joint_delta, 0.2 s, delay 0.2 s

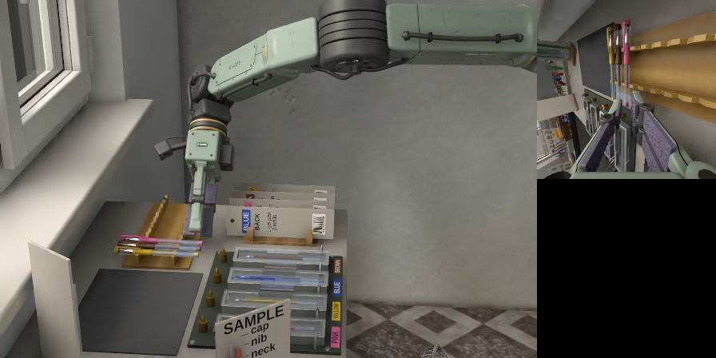R joints -35 98 119 79 104 100 -55, 780 174 41, -13 69 -71, 16 -69 -71, 14. Torso joints 576. Base. Camera 314 1298 633, 27 -88 -39, -96 -30 0

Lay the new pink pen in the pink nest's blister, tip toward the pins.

R494490509491505490505500
